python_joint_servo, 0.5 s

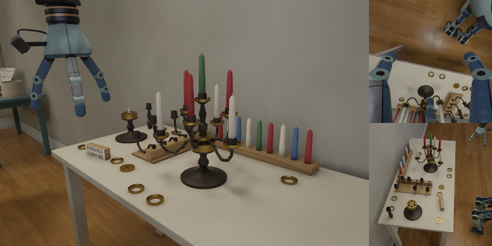R joints 37 0 101 7 71 -129, 326 -232 1069, 0 0 -100, 0 100 0, 142, tips 0 -82 147, 71 41 147, -71 41 147. Torso joints 189. Base. Camera 270 -837 1172, 43 86 -26, 89 -46 -3
arm.servo_j([0.650, -0.004, 1.757, 0.118, 1.242, -2.251])
arm.gripper.move(0.142)
arm.move_thumb(0.000, -0.082, 0.147)
arm.move_index(0.071, 0.041, 0.147)
arm.move_middle(-0.071, 0.041, 0.147)
torso.move(0.189)
base.move(0.000, 0.000, 0.000)

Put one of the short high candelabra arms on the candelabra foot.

arm.servo_j([0.574, -0.026, 1.638, 0.094, 1.377, -2.223])
